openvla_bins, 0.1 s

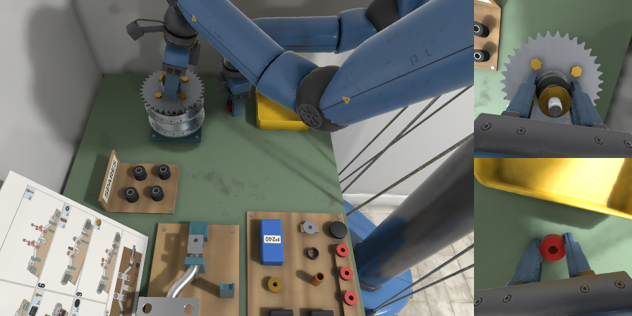R -8 -143 898, -3 55 83, 38 78 -50, 34. L -152 -174 755, -28 54 79, 1 -83 56, 48. Base. Camera 676, 4 -56 -83

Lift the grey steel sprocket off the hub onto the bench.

128 128 128 127 127 128 81 128 128 127 128 128 128 98 128 128 128
